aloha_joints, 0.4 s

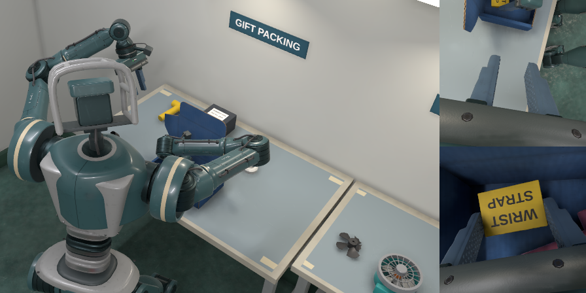R joints 87 34 -107 129 43 -89 111, 418 -114 53, 56 -9 -82, -17 -99 0, 69. L joints 98 26 -63 86 112 -105 -40, 440 59 325, -12 -35 -93, -94 34 0, 30. Torso joints 337. Base. Camera -875 -527 1312, 74 16 -65, 28 -96 9
[1.718, 0.462, -1.105, 1.499, 1.961, -1.830, -0.705, 0.27, 1.525, 0.593, -1.865, 2.253, 0.756, -1.546, 1.934, 0.62, 0.337, 0.000, 0.000, 0.000]

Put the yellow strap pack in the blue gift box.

[1.717, 0.462, -1.104, 1.500, 1.961, -1.829, -0.705, 0.27, 1.460, 0.579, -1.912, 2.213, 0.665, -1.513, 1.955, 0.59, 0.338, 0.000, 0.000, 0.000]
